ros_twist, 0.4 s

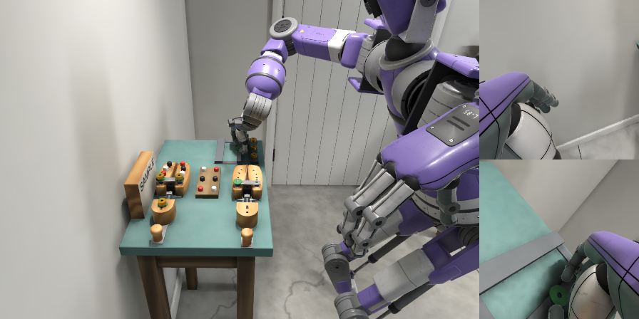R 449 -279 9, 0 -1 -100, 38 -92 0, 19, tips 17 23 107, 17 71 108, 6 43 74, -10 40 66. L 269 441 332, 0 0 -100, -98 -18 0, 96, tips 15 12 123, 21 -106 124, 4 -106 125, -13 -107 122. Base. Camera 438 709 573, 1 -85 -52, -100 -1 0

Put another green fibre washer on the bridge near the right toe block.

right_twist: {linear: {x: -0.001, y: 0.000, z: -0.003}, angular: {x: 0.00, y: 0.00, z: 0.00}}
right_gripper: {position: 0.012}
right_thumb: {thumb_x: 0.003, thumb_y: 0.012, thumb_z: 0.000}
right_index: {index_x: 0.000, index_y: -0.013, index_z: 0.000}
right_middle: {middle_x: 0.000, middle_y: 0.000, middle_z: 0.000}
right_ring: {ring_x: 0.000, ring_y: 0.000, ring_z: 0.000}
left_twist: {linear: {x: 0.000, y: 0.000, z: 0.000}, angular: {x: 0.00, y: 0.00, z: 0.00}}
left_gripper: {position: 0.096}
left_thumb: {thumb_x: 0.000, thumb_y: 0.000, thumb_z: 0.000}
left_index: {index_x: 0.000, index_y: 0.000, index_z: 0.000}
left_middle: {middle_x: 0.000, middle_y: 0.000, middle_z: 0.000}
left_ring: {ring_x: 0.000, ring_y: 0.000, ring_z: 0.000}
cmd_vel: {linear: {x: 0.000, y: 0.000}, angular: {z: 0.000}}
